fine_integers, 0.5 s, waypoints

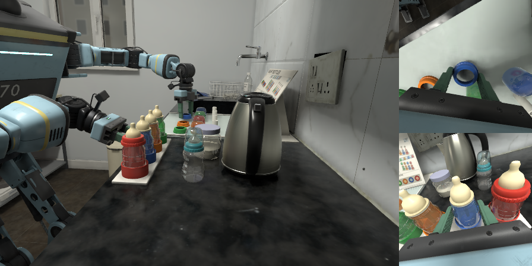R 534 -9 66, 91 20 -35, 21 -98 0, 55. L 483 514 37, 2 0 -100, 42 91 1, 56. Base. Camera 856 -582 276, -25 93 -27, 96 27 3
53387,-872,6624,-24722,-2647,-17094,5498,48339,51391,3682,6788,30489,85,5641,0,0,0

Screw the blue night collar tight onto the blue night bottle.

53380,-900,6597,-24716,-2643,-17093,4498,48997,44464,11312,219,31290,-33,4513,8,-6,1
